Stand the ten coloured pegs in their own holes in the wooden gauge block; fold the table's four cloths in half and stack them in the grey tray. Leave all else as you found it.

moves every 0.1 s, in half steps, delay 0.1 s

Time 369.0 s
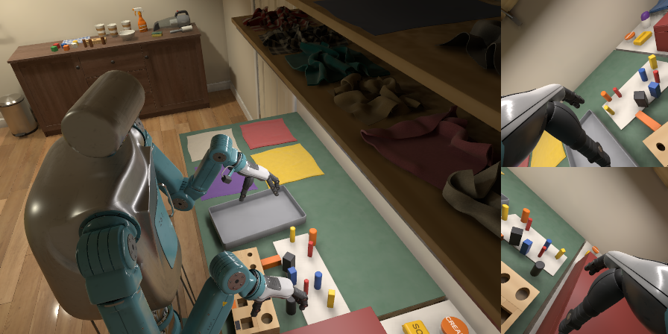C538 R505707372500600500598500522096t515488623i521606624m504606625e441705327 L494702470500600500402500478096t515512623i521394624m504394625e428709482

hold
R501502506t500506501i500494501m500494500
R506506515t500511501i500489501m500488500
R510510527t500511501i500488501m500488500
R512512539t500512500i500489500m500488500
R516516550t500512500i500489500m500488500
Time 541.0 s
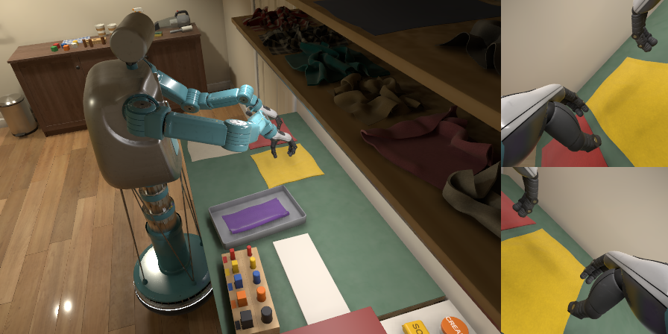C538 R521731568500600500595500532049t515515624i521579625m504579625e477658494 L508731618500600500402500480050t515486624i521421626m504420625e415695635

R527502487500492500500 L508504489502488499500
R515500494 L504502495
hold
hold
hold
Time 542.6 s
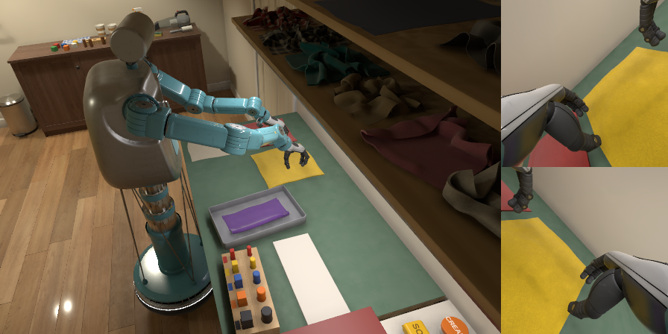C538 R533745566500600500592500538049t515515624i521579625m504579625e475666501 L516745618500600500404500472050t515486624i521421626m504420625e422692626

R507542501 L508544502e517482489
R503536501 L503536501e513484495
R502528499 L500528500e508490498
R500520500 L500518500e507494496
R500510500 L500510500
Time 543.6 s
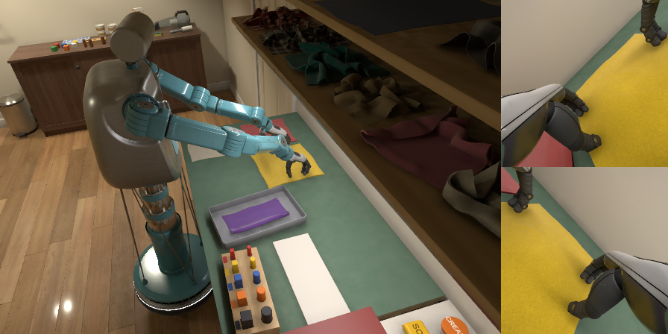C538 R535757567500600500593500537049t515515624i521579625m504579625e471673509 L518757618500600500404500472050t515486624i521421626m504420625e426687623

R500506500 L500504500
R500506500 L501506502e505492504
L501506502e506492506
R500506500 L501504502e504494503
Le502498499
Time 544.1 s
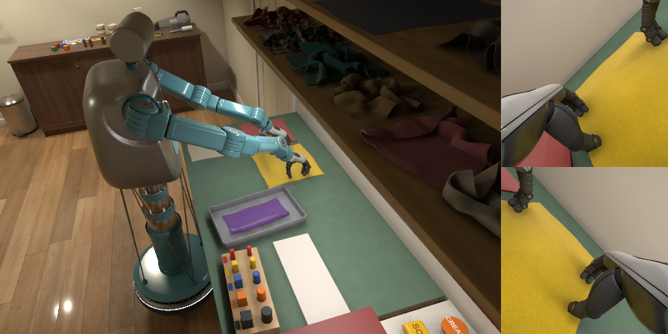C538 R535758566500600500593500537050t515515624i521579625m504579625e471674509 L518758618500600500404500472050t515486624i521421626m504421625e427686623

R500504500500500500500m500501500 L500504500
hold
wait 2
Rt500505500i500495500m500496500 Lt500494500i500505500m500505500
hold
Rt500505500i500495500m500495500 L498506501i500506500m500505500
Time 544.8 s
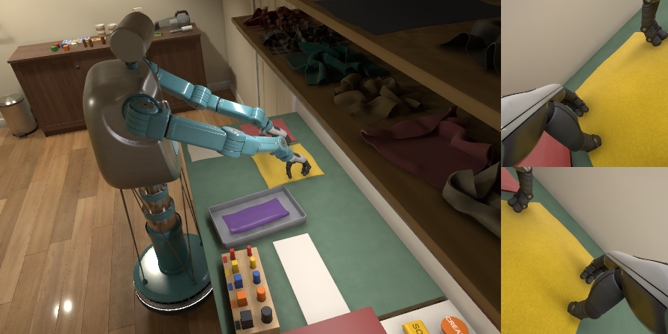C538 R535758567500600500593500537049t515515624i521578625m504578625e471674510 L519758618500600500404500472049t515485624i521422626m504421625e427685623

Rt500504500i500495500m500496500 Lt500495500i500506500m500505500
Rt500504500i500495500m500496500 Lt500495500i500506500m500505500
Rt500504500i500494500m500496500 Li500507500m500505500
Rt500504500i500494500m500496500 Lt500495500i500507500m500505500
Rt500505500i500494500m500496500 Lt500495499i500508499m500505500
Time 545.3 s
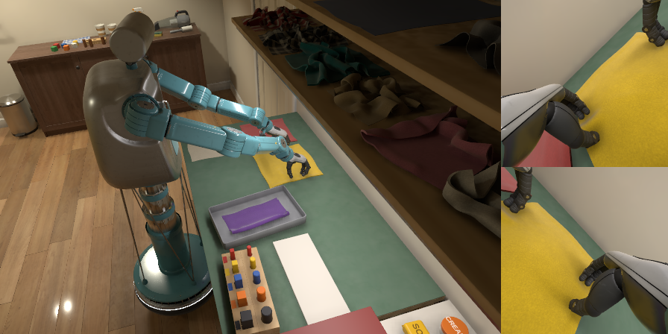C538 R535758567500600500593500537038t515519624i521572626m504573625e471674510 L519758618500600500404500472036t515479625i521428626m504429625e427685623

Rt500505500i500493499m500496500 Lt500494499i500508499m500505500
Rt500505500i500492499m500495500 Lt500494500i500508499m500505500
Rt500505499 Lt500496500m500505500
Rt500506500i500495500m500495500 Lt500496500i500506500m500505500
R500506500i500495500m500496500 Lt500495500i500505500m500505500
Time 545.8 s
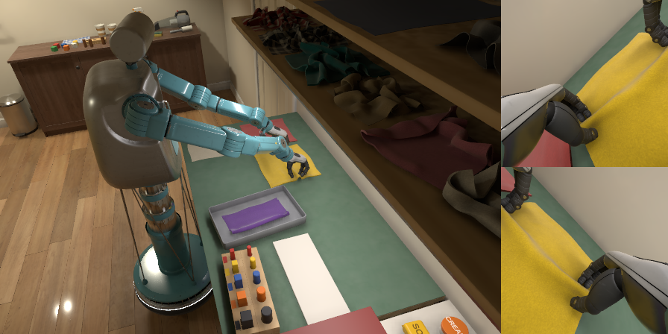C538 R535758567500600500593500537026t515524625i522564625m504566625e471674510 L519758618500600500404500472022t515473625i521437625m504436625e427685623

Rt500505500i500495500m500495500 Lt500495500i500506500m500505500
Rt500506499i500494499m500495500 Lt500495500i500507500m500505500
Rt500507499i500493499m500495500 L497506499t500494500i500508499m500505500
Rt500506500m500495500 Lt500494500i500509499m500506500
Rt500505500i499495500m500495500 Lt500494499i500508498m500506499
